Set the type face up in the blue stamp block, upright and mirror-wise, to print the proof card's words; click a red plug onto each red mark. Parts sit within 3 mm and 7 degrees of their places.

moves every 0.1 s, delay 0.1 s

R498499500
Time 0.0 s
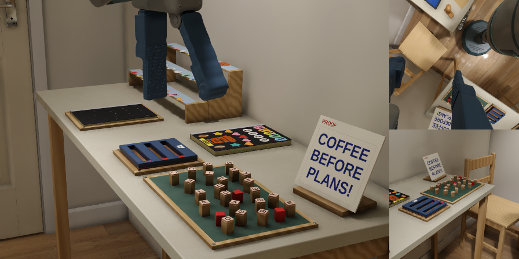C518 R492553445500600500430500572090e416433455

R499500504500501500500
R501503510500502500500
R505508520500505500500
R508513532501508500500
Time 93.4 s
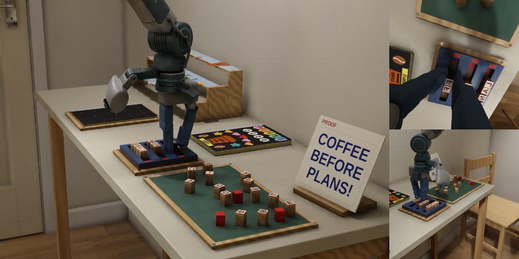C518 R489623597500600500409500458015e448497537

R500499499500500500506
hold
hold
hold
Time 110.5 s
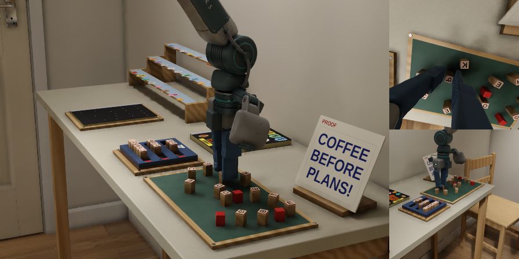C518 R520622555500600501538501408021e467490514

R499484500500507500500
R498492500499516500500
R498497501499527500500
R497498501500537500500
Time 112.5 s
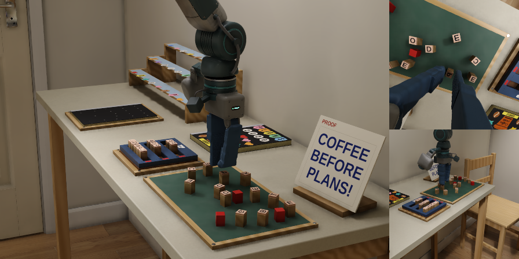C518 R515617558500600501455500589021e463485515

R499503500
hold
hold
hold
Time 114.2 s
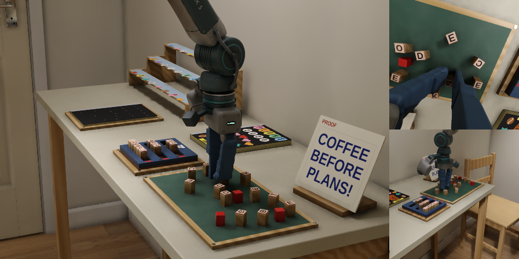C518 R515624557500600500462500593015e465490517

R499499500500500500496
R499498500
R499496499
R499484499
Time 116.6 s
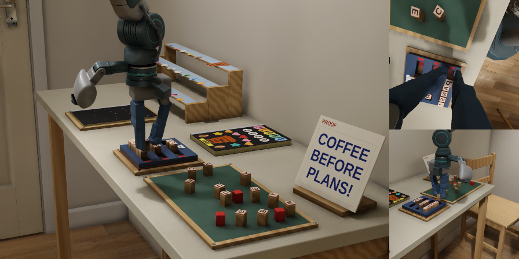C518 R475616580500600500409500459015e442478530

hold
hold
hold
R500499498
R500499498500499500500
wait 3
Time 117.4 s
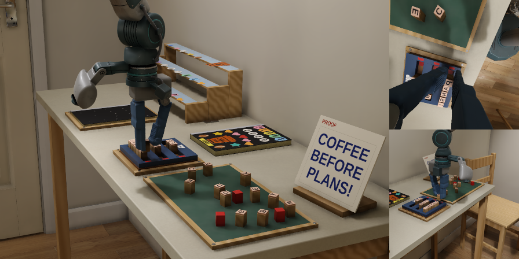C518 R475616580500600500409500458015e442478530

R500501499
R500503499
R499504498
R499504498
R500505499
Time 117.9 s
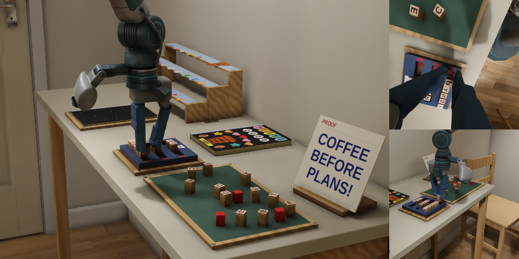C518 R475618580500600500409500458015e442479531

R500505499
R500504499
R500504499
R500504499
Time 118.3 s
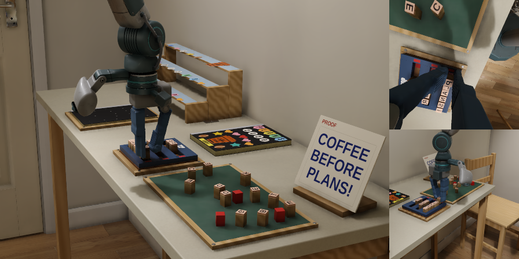C518 R475621580500600500409500458015e443481532

R500504499
R499504499
R498503501
R498500503
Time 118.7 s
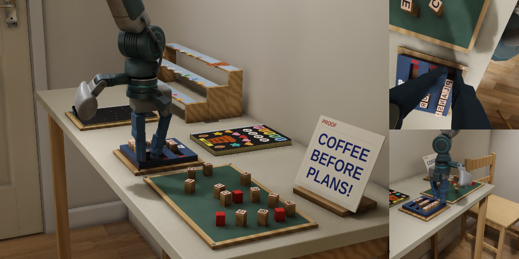C518 R475623580500600500409500458015e443482532

R497499504
R497499504
R497498504
R498498504
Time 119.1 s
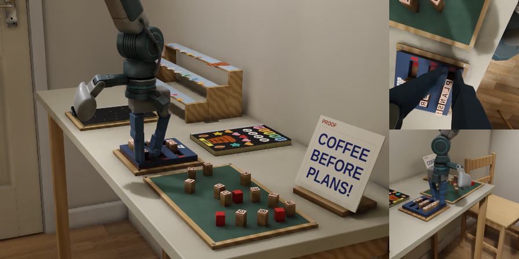C518 R474623582500600500409500458015e442483533

hold
R499499500
hold
hold
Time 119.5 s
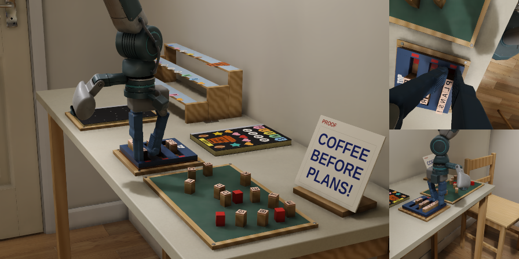C518 R473623583500600500409500458015e442484534

R500498499500500499510
R500498499500500499506
hold
hold
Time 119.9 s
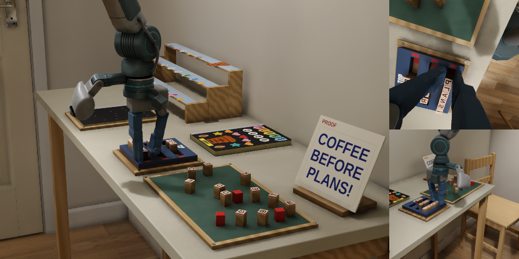C518 R473623583501600500409501458021e442484534

hold
hold
R499496498
R499489498
R500482498
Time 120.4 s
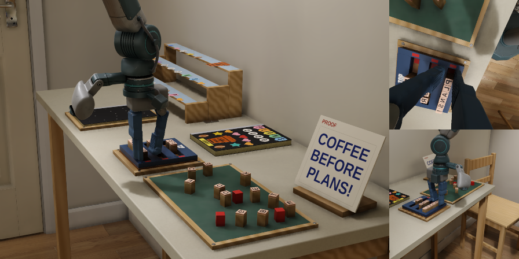C518 R473622583501600500409501458021e441483534

R503483494500498500500
R507486487500495501500
R514488476500491501500
R521490467500487500500
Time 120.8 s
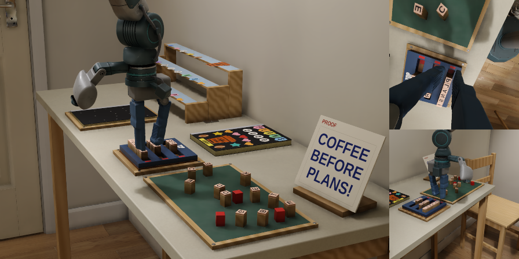C518 R475616579500600500412500453021e441478530

R526493458500484500500
R530496453500482500500
R531499451500481500500
R530502452500481499500
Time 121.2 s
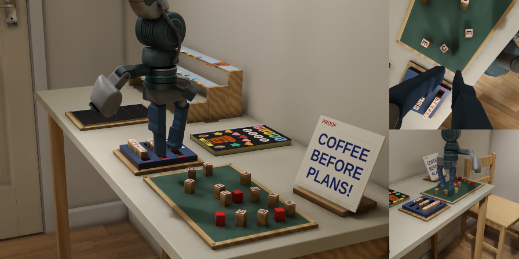C518 R489614559500600501429501430021e451473518

R528505456499482499500
R523508462499485500500
R516509474499490500500
R509507484499494499500
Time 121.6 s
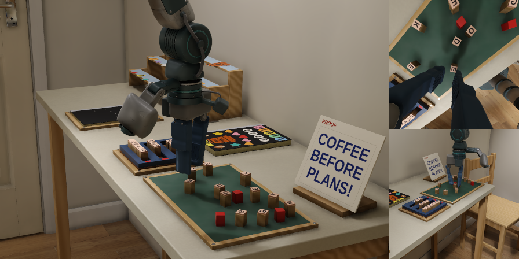C518 R500617543500600501446501416021e459474510

R504504493500497499500
R500502498
hold
hold
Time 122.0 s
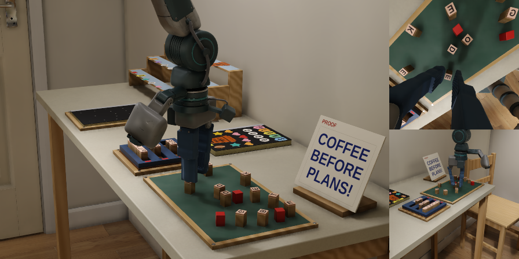C518 R501619541500600501449501414021e460475509

hold
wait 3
R499499501
hold
hold
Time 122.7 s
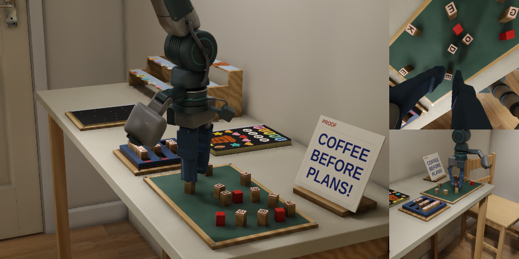C518 R501619541500600501449501414021e460475509

hold
R499502499
R499506500
R499509500
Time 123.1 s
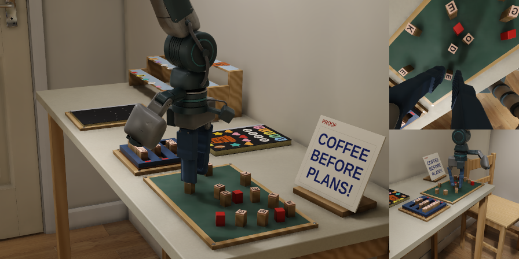C518 R501620541500600501449501414021e460475509

R499510500
R500508500
R500505501500500500491
hold
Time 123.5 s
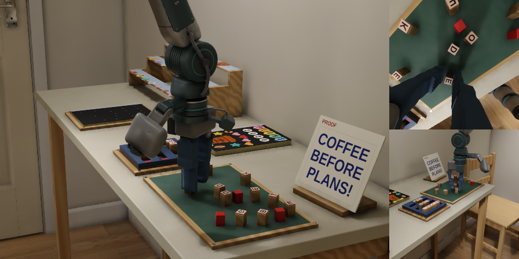C518 R501624542500600501449501414021e462479511

hold
hold
R500499500
hold
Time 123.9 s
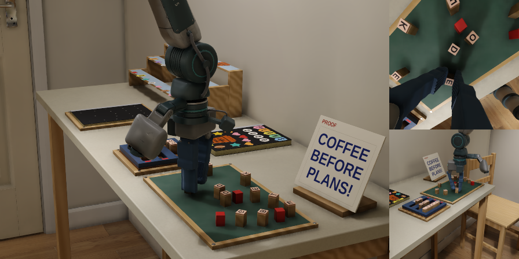C518 R501625542500600501449501414015e462479511

R499496500
R499484499
R498473500
R496474505499502500500
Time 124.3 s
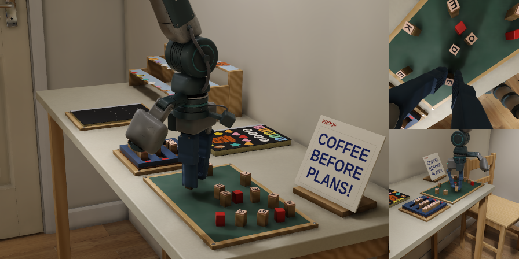C518 R501619542500600501449501414015e460475509

R494483513499505500500
R490489525500509500500
R485490536500513500500
R480492545500516500500
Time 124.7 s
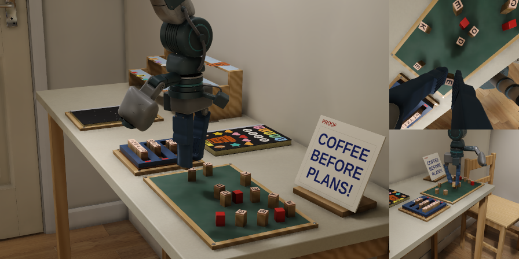C518 R498614550500600500440500420015e456473512

R478496551501518500500
R477498553501519500500
R478500552501519500500
R480502547501518500500
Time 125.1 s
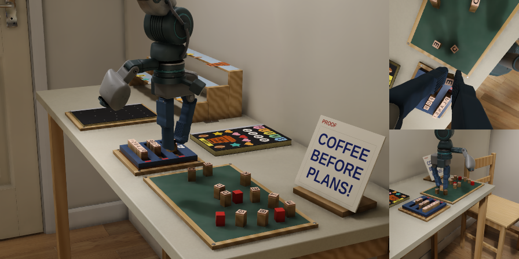C518 R488612572501600499420500440015e449476522

R483506540501515500500
R488507528501510500500
R493506516501506500500
R497504506501503500500
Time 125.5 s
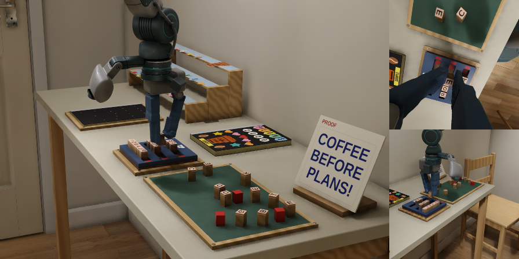C518 R482615588501600499410500457015e444484533

hold
R500500498
hold
hold
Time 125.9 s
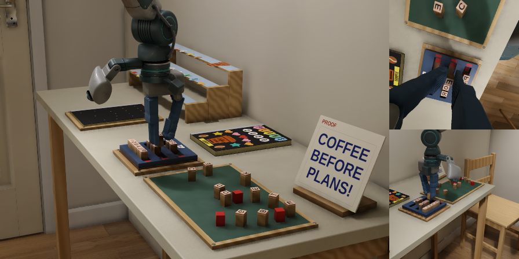C518 R481616589501600500409501458015e444484533

hold
hold
hold
R500499498
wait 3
R500499499
R500502499
R500504499
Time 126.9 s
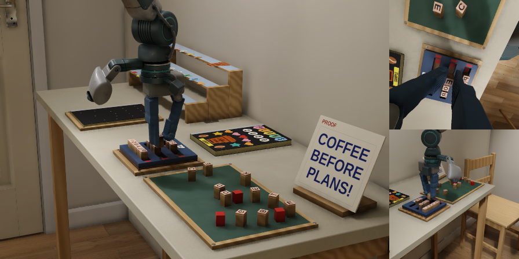C518 R482616589501600500409501458015e444484533

R500504499
R499504499
R499504498
R500504499
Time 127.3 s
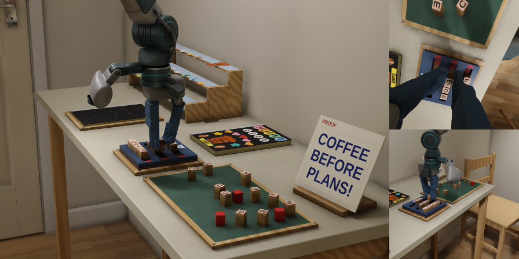C518 R482619589501600500409501458015e444486534

R500504499
R500505499
R499505499
R499504499
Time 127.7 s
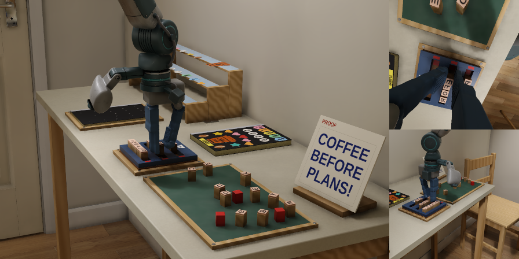C518 R482622589501600500409501458015e445488535

R500503499
hold
hold
R500499499501500500510
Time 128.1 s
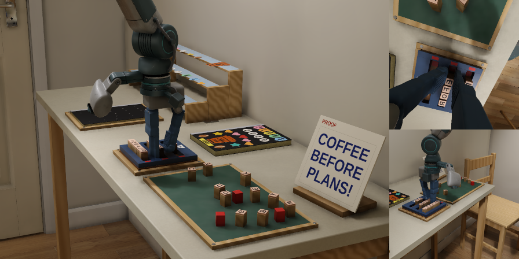C518 R482623589501600500409501458015e445489535

R500499499501500500506
hold
hold
hold
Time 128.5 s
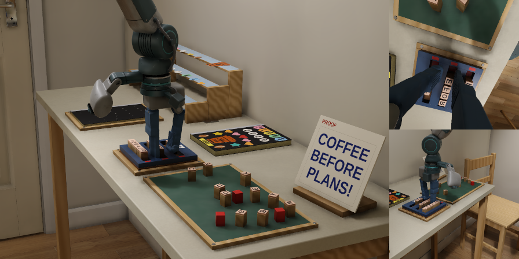C518 R482623589501600501409501458025e445489535

R499498498
R498496498
R498490499
R499483499500501500500
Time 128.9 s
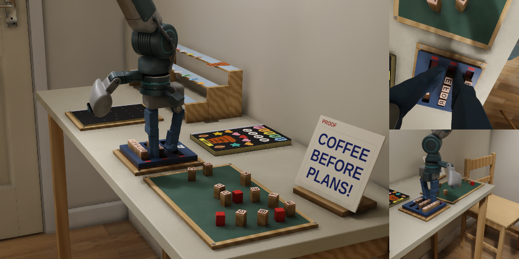C518 R481622589501600501409501458021e445488535

R503482494500504500500
R508485489500508500500
R516489479500517500500
R523490468500526501500
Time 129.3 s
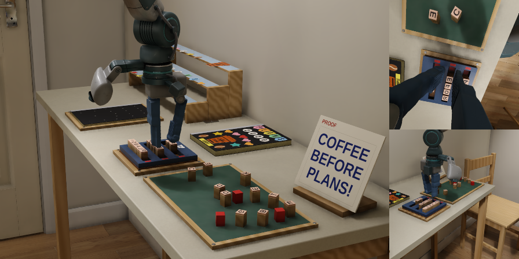C518 R485616584501600501404501472021e446482530

R530491459500534501500
R535494453500539500500
R537496450500541500500
R536498450500541500500
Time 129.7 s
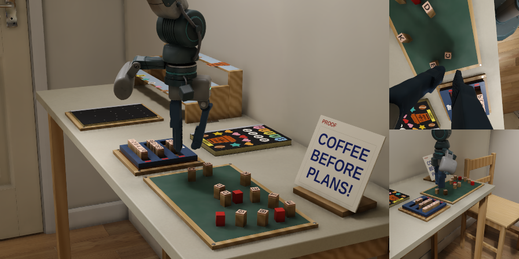C518 R500613565500600501404500528021e455478519

R536501451500541500500
R536503451499541500500
R533506455499538499500
R529508461499533499500
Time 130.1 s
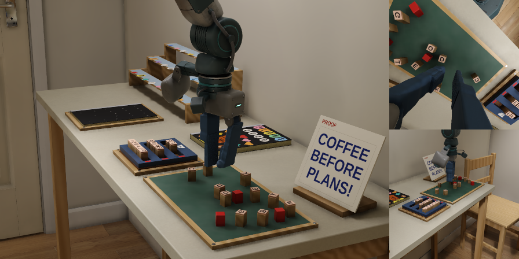C518 R514614546500600501433499574021e462478510

R520508472500524499500
R512507482500515499500
R505504492499507499500
R501502497
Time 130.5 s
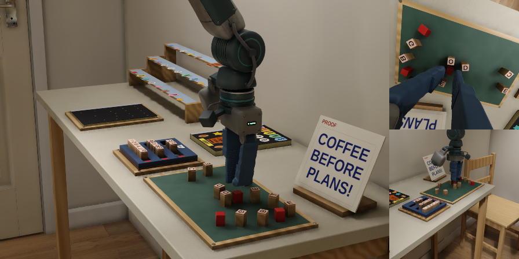C518 R523618535500600501460499592021e469481503

R499501500
hold
hold
hold
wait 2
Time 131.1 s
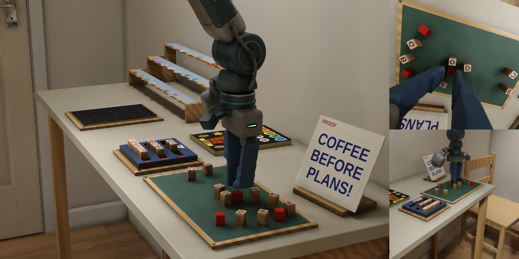C518 R523619535501600500460500592021e470482503

R498498501
hold
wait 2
R498500500
R498502500
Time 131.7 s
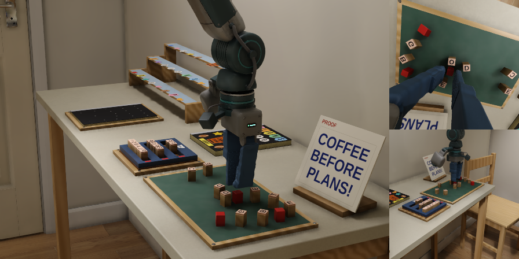C518 R523619535501600500460500592021e469482504

R499504500
R499504500
R499504500
R499504500
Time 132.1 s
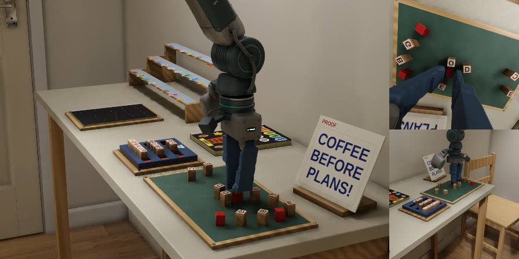C518 R523621535501600500460500592021e470484504

R499504500
R499504500
R498504500
R498504499
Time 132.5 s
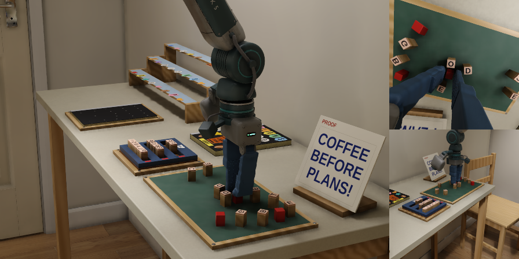C518 R523624536501600500460500592021e471486505

R499504499
R499503500
hold
hold
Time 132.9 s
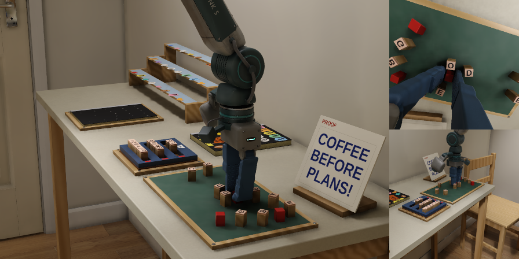C518 R523626536501600500460500592021e472487505

hold
R500498498
R500498498501500500491
hold
R499499499500500500500
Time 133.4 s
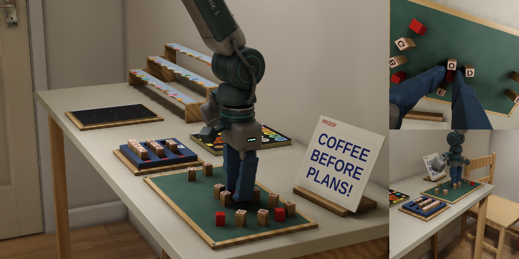C518 R523625535501600501460499592015e472487504

hold
hold
R499498500500500500497
R499496500500500500497
R499484500500500500497
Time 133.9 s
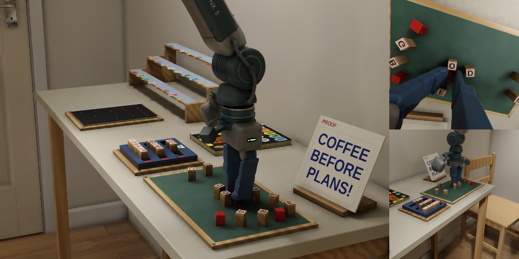C518 R523625535500600501460500592015e472486504

R497473501500499500497
R492474509500493500497
R485483520500485500497
R476493533499476500497
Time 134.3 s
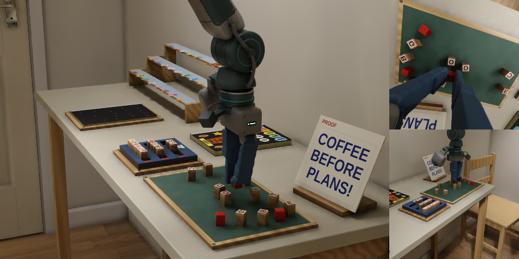C518 R521616538500600501453499588015e467480505

R470498540500470500497
R473502536500474500500
R480505525500481500497
R490510512501490500500
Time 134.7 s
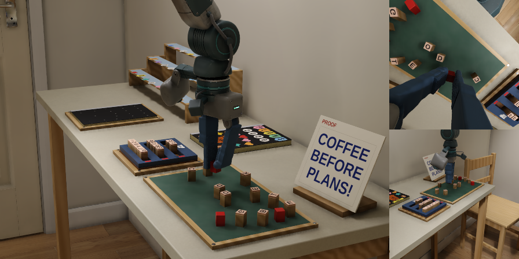C518 R510616553501600500423501564015e461481514

R497515503501497500500
R500515499
R499513499
R499508500
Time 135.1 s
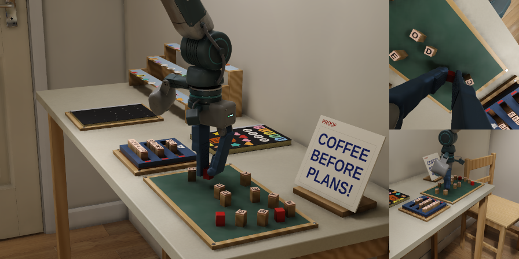C518 R508622555500600500420500559015e462484516

R499506500
hold
hold
hold
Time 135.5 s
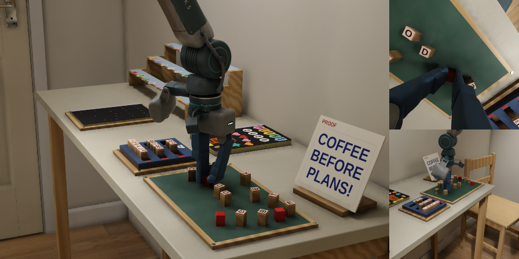C518 R508625555501600500420500559015e463486517

R499499499500500500506
hold
hold
hold
R499498500
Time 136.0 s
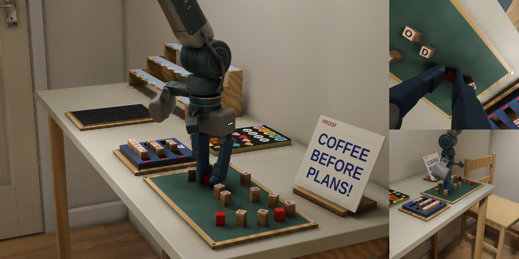C518 R508626555500600500420500560021e463486517

R499497500
R499494500
R499485500
R500476499500499500500
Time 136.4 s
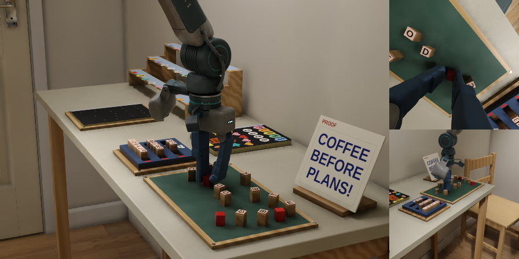C518 R508624555500600500420500560021e463486516

R505477493500492500500
R513484487500483500500
R522491479500473500500
R528495473500465500500
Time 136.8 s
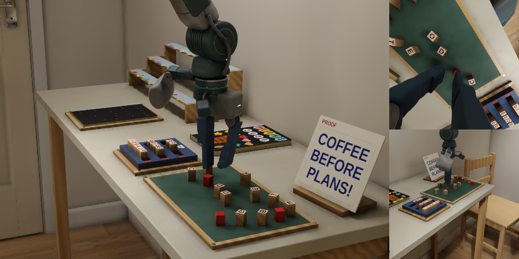C518 R514616550501600501407500538021e463480511

R530500470500462500500
R529504471499463500500
R524506477499470500500
R516506484500479499500
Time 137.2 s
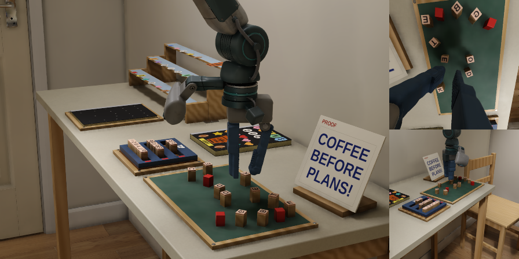C518 R526617539500600501400500490021e469483505

R507504492500489499500
R501502497
hold
hold
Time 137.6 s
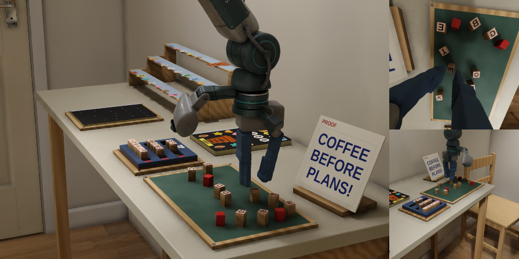C518 R529619536500600501403500476021e472486503

hold
R499502500
R499506500
R499509500
R499509500
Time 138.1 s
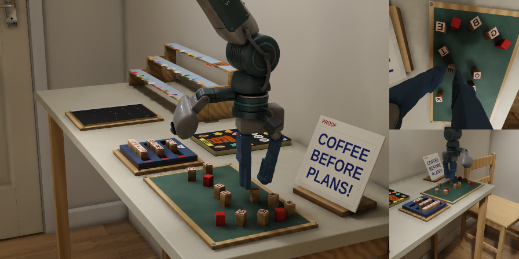C518 R529621536500600501403500476021e473488503

R499508500
R500505500500499500491
hold
R500499500
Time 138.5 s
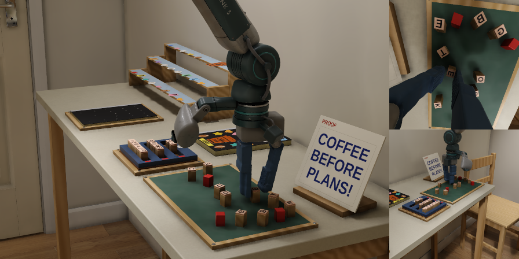C518 R529624536500600501403500476021e474490504

hold
hold
R498498500500500500496
R498496500
